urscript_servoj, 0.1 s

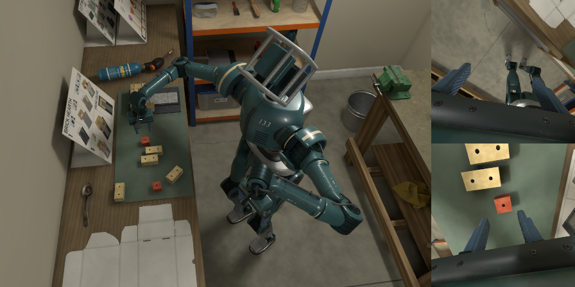R joints 44 67 -42 98 73 -95 -47, 438 -408 120, 1 -1 -100, 94 -33 1, 50. L joints 123 66 -91 114 115 -111 52, 353 297 377, 0 0 -100, 0 -100 0, 110. Torso joints 474. Base. Camera 777 664 1478, -35 -48 -80, -83 56 2
servoj([0.7643, 1.1636, -0.7409, 1.7157, 1.2803, -1.6665, -0.8260]) # right
rq_move(138) # right
servoj([2.1504, 1.1558, -1.5801, 1.9838, 2.0156, -1.9426, 0.9118]) # left
rq_move(0) # left
set_torso([0.474])
set_base([0.000, 0.000, 0.0000])

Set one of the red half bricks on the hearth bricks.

servoj([0.7192, 1.1512, -0.7577, 1.6897, 1.2510, -1.6051, -0.8347]) # right
set_base([0.000, 0.000, -0.0002])
